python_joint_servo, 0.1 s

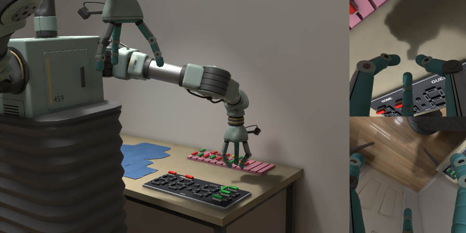R joints 119 23 -77 103 -106 133 129, 382 -65 507, 0 0 -100, 0 100 0, 142, tips 0 -82 147, 71 41 147, -71 41 147. L joints 80 13 114 92 -56 -82 89, 330 581 69, 0 -1 -100, 100 -10 0, 31, tips 0 24 147, 20 -11 147, -20 -12 146. Torso joints 457. Base. Camera 1074 -831 590, -57 79 -21, 81 58 -3
right.servo_j([2.078, 0.394, -1.353, 1.802, -1.856, 2.317, 2.256])
right.gripper.move(0.142)
right.move_thumb(0.000, -0.082, 0.147)
right.move_index(0.071, 0.041, 0.147)
right.move_middle(-0.071, 0.041, 0.147)
left.servo_j([1.400, 0.233, 1.985, 1.599, -0.970, -1.437, 1.554])
left.gripper.move(0.031)
left.move_thumb(0.000, 0.024, 0.147)
left.move_index(0.020, -0.011, 0.147)
left.move_middle(-0.020, -0.012, 0.146)
torso.move(0.457)
base.move(0.000, 0.000, 0.000)

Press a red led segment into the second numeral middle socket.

right.servo_j([2.078, 0.393, -1.353, 1.801, -1.856, 2.317, 2.255])
left.servo_j([1.362, 0.436, 1.975, 1.355, -1.014, -1.457, 1.618])
left.move_index(0.019, -0.011, 0.147)
